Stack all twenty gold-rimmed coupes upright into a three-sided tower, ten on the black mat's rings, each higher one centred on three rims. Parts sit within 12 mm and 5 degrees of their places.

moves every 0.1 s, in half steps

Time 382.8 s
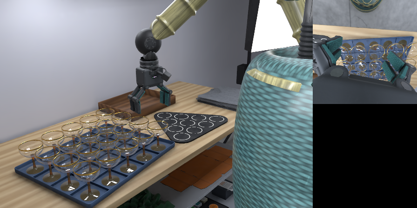C519 R492592515499600500418500443112e588463525

hold
B500500506
B500500521
R498500499 B500500538
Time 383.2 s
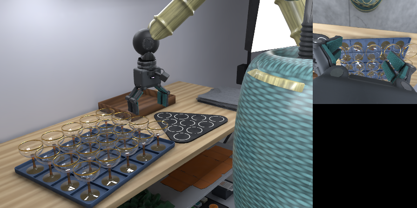C519 R489592511499600500420499440112e586463525

B500500550
R497500498 B500500554
R500500497 B500500547
B500500532
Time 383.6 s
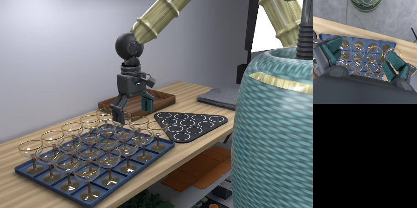C519 R477592495499600500430500429112e571463523

R502500501
R502498504
hold
R502500501
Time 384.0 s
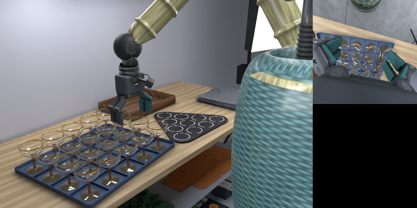C519 R477592494499600500430500428112e569463522

hold
hold
R504502505500496500460
R508504513500490500460
